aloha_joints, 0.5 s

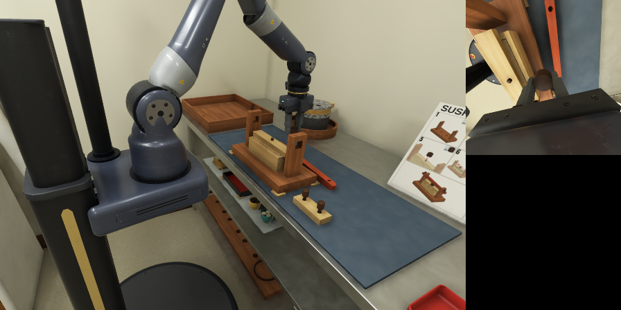R joints 3 40 86 0 55 94, 528 -23 145, 0 -1 -100, 99 -11 0, 35. Torso joints 532. Base. Camera -109 -616 471, 49 74 -46, 84 -54 2
[0.048, 0.691, 1.493, -0.006, 0.955, 1.635, 0.32, 0.532, 0.000, 0.000, 0.000]

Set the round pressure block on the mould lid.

[0.014, 0.520, 1.755, -0.001, 0.866, 1.666, 0.00, 0.532, 0.000, 0.000, 0.000]
